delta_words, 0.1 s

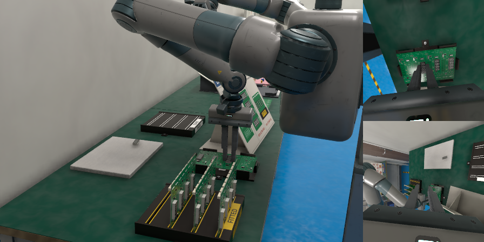R 40 148 1334, -31 71 -64, 32 71 63, 30. L 155 472 1108, 3 99 11, -96 0 29, 15. Base. Camera 516, 0 30 95, 100 -1 0

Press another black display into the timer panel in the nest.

R right 0 L right 3 down 2 near 4 tipaway 0 close 15 B500500500
